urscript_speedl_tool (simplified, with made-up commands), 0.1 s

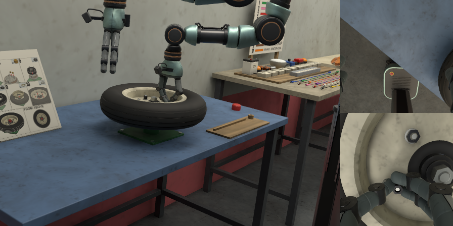R 31 389 1550, 0 100 0, -79 0 61, 0, tips 0 -10 145, 12 1 144, -12 12 146. L -139 213 1211, 0 100 0, -1 0 100, 126, tips 0 75 145, 12 -74 147, -12 -74 147. Base. Camera 528, 2 27 96, 100 -9 0

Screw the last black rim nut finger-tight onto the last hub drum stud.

right: speedl(in_tool([-0.005, 0.014, 0.000, -0.01, 0.00, 2.16]), a=5)
right: rq_move(255)
right: set_thumb([0.000, 0.000, 0.000])
right: set_index([0.000, 0.000, 0.000])
right: set_middle([0.000, 0.000, 0.000])
left: speedl(in_tool([0.000, 0.000, 0.000, 0.00, 0.00, 0.00]), a=5)
left: rq_move(0)
left: set_thumb([0.000, 0.000, 0.000])
left: set_index([0.000, 0.000, 0.000])
left: set_middle([0.000, 0.000, 0.000])
set_base([0.000, 0.000, 0.00])
